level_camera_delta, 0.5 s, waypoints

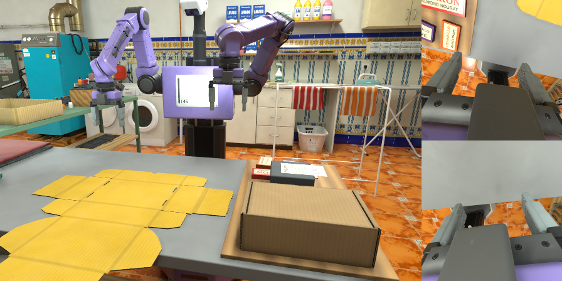R -394 226 1063, 0 100 -1, -99 0 15, 94. L 56 141 914, 0 100 -1, -99 0 15, 94. Base. Camera 1166, 0 27 96, 100 0 0

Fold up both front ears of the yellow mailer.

R497504495501500500500 L497504493501500500500 B579497448
